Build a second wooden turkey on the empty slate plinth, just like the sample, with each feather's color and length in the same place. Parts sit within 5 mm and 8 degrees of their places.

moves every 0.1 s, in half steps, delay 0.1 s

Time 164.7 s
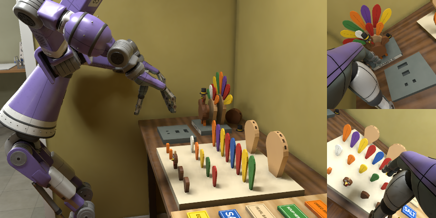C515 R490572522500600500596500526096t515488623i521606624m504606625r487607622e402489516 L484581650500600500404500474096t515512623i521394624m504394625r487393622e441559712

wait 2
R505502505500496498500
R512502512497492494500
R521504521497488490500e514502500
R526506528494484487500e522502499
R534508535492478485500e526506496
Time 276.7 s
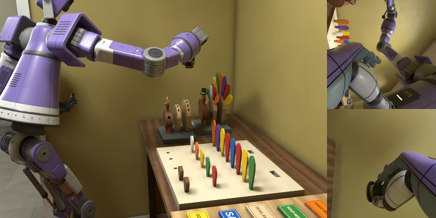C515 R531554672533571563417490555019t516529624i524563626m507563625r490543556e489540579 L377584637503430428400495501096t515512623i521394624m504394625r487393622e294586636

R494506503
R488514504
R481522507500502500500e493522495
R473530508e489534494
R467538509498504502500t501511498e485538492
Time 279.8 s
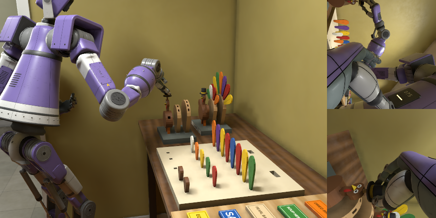C515 R502585648560574530465490593019t515529625i524563626m507563626r490543556e452575550 L377584637503431428400495501096t515512623i521394624m504394625r487393622e294586636

R500508500
hold
hold
R500510500
R500518500500500498500t502509497i499494498
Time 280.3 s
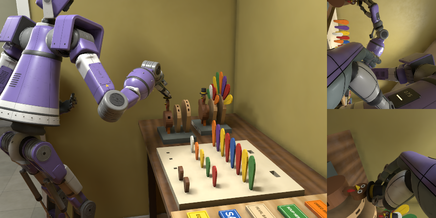C515 R502587648560574531465490593019t515529625i524563626m507563626r490543556e451576550 L377584637503431428400495501096t515512623i521394624m504394625r487393622e294586636

R500514498t501503500i500498500m500499500
Rt500499500i500501500m500501500
Rt500498500i500501500
Rt500498500i500502500m500502500
Rt500498500i500502500m500503500
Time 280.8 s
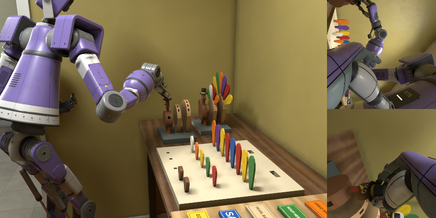C515 R502590647560574530465490593023t515527625i524565626m507564626r490543556e449577550 L377584637503430428400495501096t515512623i521394624m504394625r487393622e294586636

Rt500495500i500505500m500506500r500499502
Rt500491500i500510500m500510500r500499505
Rr500497506
Rt500496500r500498506
Rr500499505
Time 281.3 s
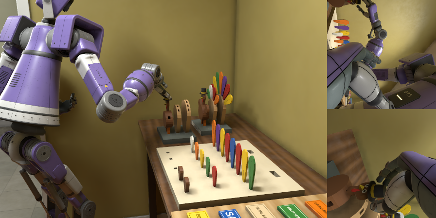C515 R502590647560574530465490593041t515518625i524575626m507575626r490541561e449577550 L377584637503431428400495501096t515512623i521394624m504394625r487393622e294586636

hold
Rr500500502
R500498500
R493482497
R488468490500502500500t500504500i499496500m499497500
R490472461500512502500t500507500i500493500m499494500
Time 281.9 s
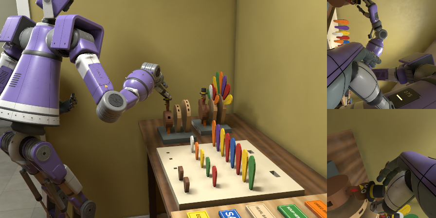C515 R502588647560574530465490593043t515518625i524576626m507576626r490540566e450576550 L377584637503430428400495501096t515512623i521394624m504394625r487393622e294586636

R496486430500524502500e445508470
R502502407500532502500t500505499i500495499m500494499e418512464
R509514400500534502500t500505499i499496499m500497499e408510465
R513522395500536502500t500502500i500498500m500498500e404506470
R511524397500536502500t500502500i500499500m500499500e410504477
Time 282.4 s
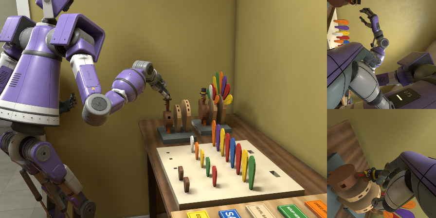C515 R501586628564575518486489598026t515526624i524567625m506568625r490540566e435577542 L377584637503431428400495501096t515512623i521394624m504394625r487393622e294586636

R511524395500538502500t500506498i500497499m500497499r500500498e415500484
R511522397498538502500t500499500i500501500m500499500r500500501e422498491
R513522395498538502500i500501500r500500501e429498496
R513522395501536504500e435498500
R513522395501536504500
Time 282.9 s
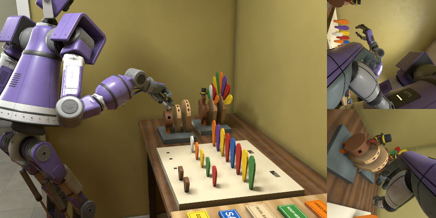C515 R504592600565576496519489598023t515528624i524566625m506566625r490540566e413577538 L377584637503431428400495501096t515512623i521394624m504394625r487393622e294586636

R513522397500536502500
R513524397498538502500
R513522399498536502500
R513522397500536502500
R515522395500536502500e482510517
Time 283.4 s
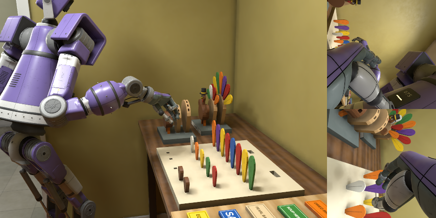C515 R507598571558578476550489586025t515527624i524567625m506566625r490540566e401577539 L377584637503431428400495501096t515512623i521394624m504394625r487393622e294586636

R513522397498536502500e492512517
R513522397498536502500e500512514
R515522397500538502500
R515522395500538502500
R515520397498536502500
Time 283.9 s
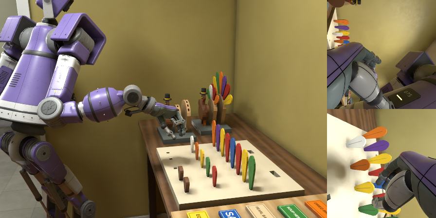C515 R510604543545579459576490564025t515527624i524567625m506566625r490540566e399579542 L377584637503430428400495501096t515512623i521394624m504394625r487393622e294586636

R515520399498536502500
R517520394500536502500
R515522397500536502500
R514524403498534502500
R513528413498530502500
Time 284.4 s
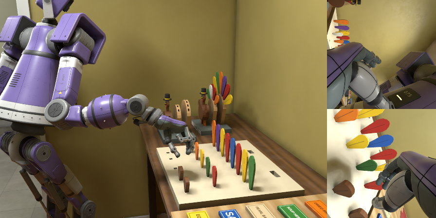C515 R513610514527581447593492536025t515527624i524567625m506566625r490540566e407581543 L377584637503431428400495501096t515512623i521394624m504394625r487393622e294586636

R511532438498522502500
R507532469500512500500e522512515
R502522490
hold
hold
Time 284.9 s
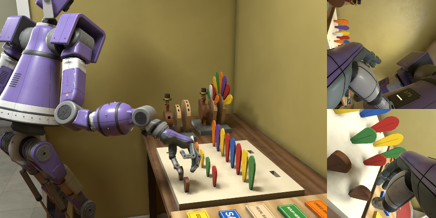C515 R515617500517581444598493520025t515527624i524567625m506566625r490540566e414583544 L377584637503431428400495501096t515512623i521394624m504394625r487393622e294586636

hold
R500512500
R500524500
R500534500
R500534502498500500500t500503500i500499500m500497500
